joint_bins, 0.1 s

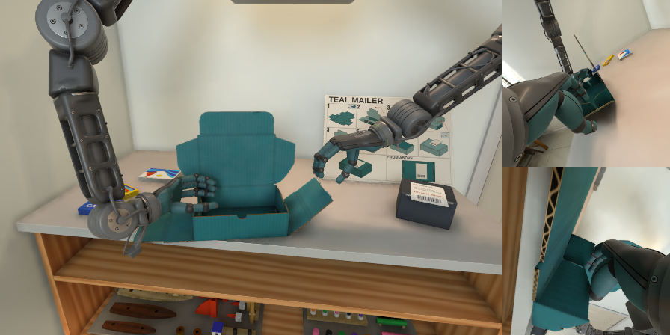R joints 38 29 -119 52 -28 90 -57, 144 -160 66, -34 93 -13, -94 -32 13, 43, tips 11 18 124, 21 76 125, 4 76 125, -12 77 121. L joints -21 66 -68 116 27 11 -24, 57 121 116, 9 -36 -93, -24 90 -38, 50, tips 15 -15 124, 21 -80 125, 4 -79 125, -12 -80 122. Torso joints 591. Base. Camera 738 14 387, -92 -12 -36, -14 99 2

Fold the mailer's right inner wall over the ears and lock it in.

128 128 128 128 128 128 128 152 128 128 128 128 128 128 128 128 128 128 128 128 135 126 119 114 120 147 138 114 128 127 128 128 129 128 128 129 128 128 129 128 128 128 128 128
